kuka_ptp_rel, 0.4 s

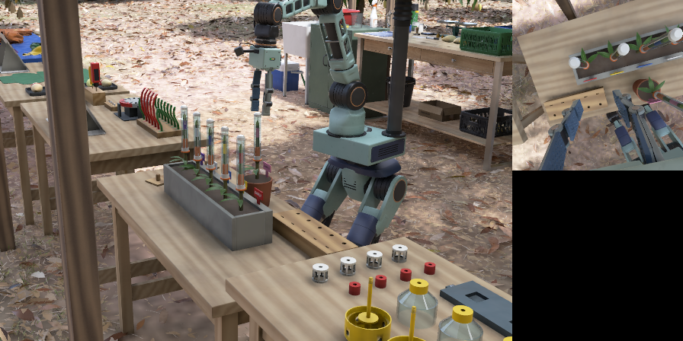R joints 9 16 22 84 -8 76 28, 528 65 1116, 8 -1 -100, -25 -97 -1, 60. Torso joints 305. Camera 1863 1502 1550, -64 -70 -31, -74 67 1

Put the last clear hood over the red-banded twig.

PTP_REL {A1 0.54, A2 -2.41, A3 -0.03, A4 2.84, A5 0.89, A6 -0.66, A7 -0.43}
